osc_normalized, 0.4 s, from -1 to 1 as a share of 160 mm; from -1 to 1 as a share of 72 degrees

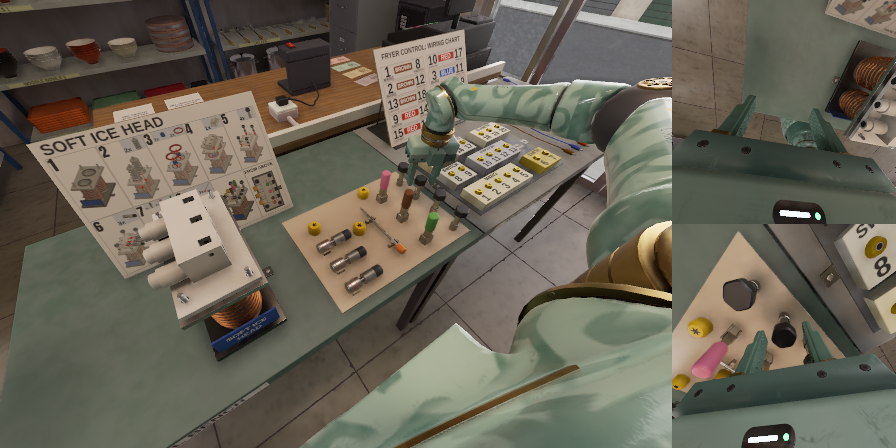R 475 -526 68, 0 1 -100, -49 -87 -1, 50. L 467 276 269, 2 0 -100, 1 -100 0, 75. Base. Camera 149 -42 519, 54 -35 -76, -54 -84 0

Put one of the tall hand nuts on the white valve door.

[-0.006, -0.001, -0.003, 0.000, 0.000, 0.000, 0.72, 0.000, 0.000, 0.000, 0.000, 0.000, 0.000, -0.36, 0.000, 0.000, 0.000]
